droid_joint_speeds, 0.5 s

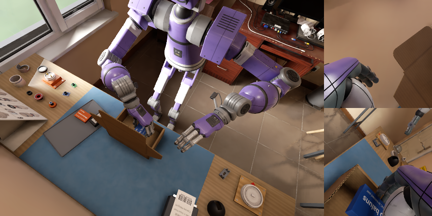R joints 75 17 -50 100 58 -74 -35, 507 69 114, 30 4 -95, 0 100 4, 50, tips 15 11 124, 21 76 125, 4 77 125, -12 72 122. L joints 9 79 16 130 54 -25 28, 499 257 242, 54 -24 -81, -73 34 -59, 90, tips 15 6 124, 21 -99 125, 4 -99 125, -12 -100 122. Torso joints 431. Base. Camera 732 231 786, -48 -18 -86, -50 86 9

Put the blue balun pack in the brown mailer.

[-0.16, 0.01, -0.07, -0.11, -0.08, 0.19, -0.13, 0.63, 0.000, 0.000, 0.000, 0.000, 0.000, 0.000, 0.000, 0.000, 0.000, 0.000, 0.000, 0.000, 0.00, 0.00, 0.00, 0.00, 0.00, 0.00, 0.00, 0.07, 0.000, 0.000, 0.000, 0.000, 0.000, 0.000, 0.000, 0.000, 0.000, 0.000, 0.000, 0.000, 0.000, 0.000, 0.000, 0.000]
